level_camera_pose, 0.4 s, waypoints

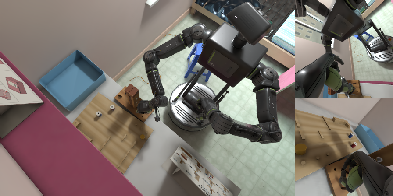R -18 1201 356, -1 100 -1, -100 -1 4, 0, tips 17 35 106, 19 53 108, 7 45 64, -10 42 58, -22 41 52. L 269 881 275, -34 94 8, -27 -1 -96, 46, tips 15 -5 124, 15 -88 125, 7 -43 74, -10 -40 66, -21 -39 59. Base. Camera 1261, 1 93 36, 100 -1 0
R495800339499600499400499504000t500500500i500500500m500500500r500500500l500500500 L567720319466594508473499404046t500500500i500500500m500500500r500500500l500500500 B500500500

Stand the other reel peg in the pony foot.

R506797325499600500400499491000t500503499i501496498l501499500 L567720319467594508473499404046t500501500
